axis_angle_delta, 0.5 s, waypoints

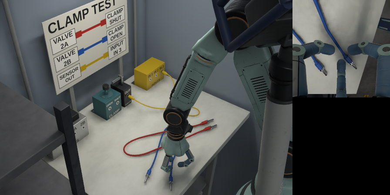R 285 92 33, -1 0 -100, -92 40 1, 27, tips 0 -22 132, 18 11 132, -19 11 132. Base. Camera -191 727 954, 55 -57 -62, -72 -70 0

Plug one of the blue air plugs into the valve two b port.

position: -1.0 3.1 -3.0; rotation: -0.10 -0.63 0.77 1.1; gripper: 3.4; thumb: 0.0 -0.3 0.0; index: 0.3 0.2 0.0; middle: -0.3 0.2 0.0
base: 0.0 0.0 0.0
